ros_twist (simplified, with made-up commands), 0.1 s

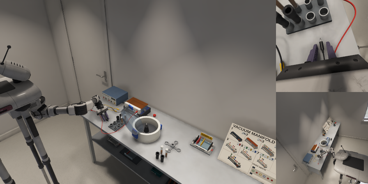R 712 -239 16, -2 -60 -80, -100 3 0, 29. Base. Camera -134 -1388 1177, 64 56 -52, 65 -76 -1

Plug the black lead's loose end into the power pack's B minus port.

twist: {linear: {x: 0.000, y: 0.000, z: 0.000}, angular: {x: 0.00, y: 0.00, z: 0.00}}
gripper: {position: 0.000}
cmd_vel: {linear: {x: 0.000, y: 0.000}, angular: {z: 0.00}}
